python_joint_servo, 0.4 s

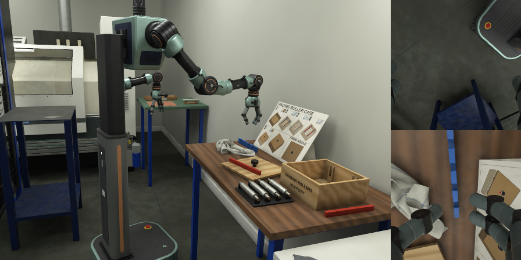R joints 37 7 62 6 -99 11, 603 -298 158, 0 0 -100, 97 -25 0, 30, tips 0 -25 145, 12 23 146, -12 23 147. L joints -21 24 127 23 -103 51, 304 300 137, 0 0 -100, -81 -59 0, 126, tips 0 75 145, 12 -74 147, -12 -74 147. Torso joints 910. Base. Camera -615 -1512 525, 55 80 -24, 83 -56 3
right.servo_j([0.642, 0.126, 1.086, 0.107, -1.731, 0.198])
right.gripper.move(0.030)
right.move_thumb(0.000, -0.025, 0.145)
right.move_index(0.012, 0.023, 0.146)
right.move_middle(-0.012, 0.023, 0.147)
left.servo_j([-0.359, 0.420, 2.216, 0.407, -1.805, 0.885])
left.gripper.move(0.126)
left.move_thumb(0.000, 0.075, 0.145)
left.move_index(0.012, -0.074, 0.147)
left.move_middle(-0.012, -0.074, 0.147)
torso.move(0.910)
base.move(0.000, 0.000, 0.000)

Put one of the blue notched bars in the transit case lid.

right.servo_j([0.642, 0.125, 1.096, 0.107, -1.741, 0.199])
right.gripper.move(0.031)
right.move_index(0.012, 0.023, 0.147)
left.servo_j([-0.358, 0.424, 2.225, 0.413, -1.814, 0.891])
torso.move(0.866)
